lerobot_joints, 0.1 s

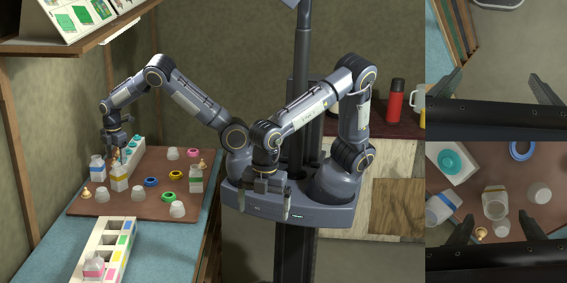R joints 63 29 -38 81 23 56 -85, 77 -694 144, 0 0 -100, 31 95 0, 74. L joints -36 34 -6 88 -15 69 38, 445 14 280, 0 0 -100, 0 100 0, 110. Torso joints 563. Base. Camera 1516 303 988, -84 -34 -41, -37 93 -1
{"right_j1.pos": 62.6, "right_j2.pos": 29.0, "right_j3.pos": -37.9, "right_j4.pos": 81.1, "right_j5.pos": 22.5, "right_j6.pos": 56.3, "right_j7.pos": -85.3, "right_grip.pos": 67, "left_j1.pos": -35.8, "left_j2.pos": 34.0, "left_j3.pos": -5.7, "left_j4.pos": 88.4, "left_j5.pos": -14.9, "left_j6.pos": 69.0, "left_j7.pos": 37.5, "left_grip.pos": 100, "t1.pos": 562.9, "forward.pos": 0.0, "left.pos": 0.0, "turn_left.pos": 0.0}

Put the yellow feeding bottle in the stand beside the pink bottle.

{"right_j1.pos": 63.0, "right_j2.pos": 29.4, "right_j3.pos": -37.8, "right_j4.pos": 81.2, "right_j5.pos": 22.8, "right_j6.pos": 55.7, "right_j7.pos": -85.6, "right_grip.pos": 67, "left_j1.pos": -35.8, "left_j2.pos": 34.0, "left_j3.pos": -5.7, "left_j4.pos": 88.4, "left_j5.pos": -15.0, "left_j6.pos": 69.0, "left_j7.pos": 37.5, "left_grip.pos": 100, "t1.pos": 562.9, "forward.pos": 0.0, "left.pos": -0.1, "turn_left.pos": 0.0}
